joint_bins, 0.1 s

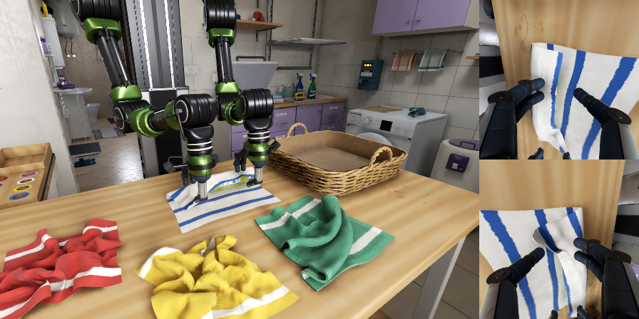R joints -16 20 87 -3 -98 -165, 514 -86 935, -51 0 -86, -86 0 51, 44, tips 0 -31 145, 12 30 147, -12 30 146. L joints -16 19 88 -3 -98 -165, 511 86 936, -51 1 -86, 86 0 -51, 44, tips 0 31 145, 12 -30 147, -12 -30 147. Torso joints 699. Base. Camera 1108 -289 1263, -80 47 -36, 51 86 0

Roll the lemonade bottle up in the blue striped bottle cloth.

128 128 129 127 130 128 89 128 128 128 128 128 128 128 128 128 128 128 129 127 130 128 90 128 128 128 128 128 128 128 128 128 128 128 128 128
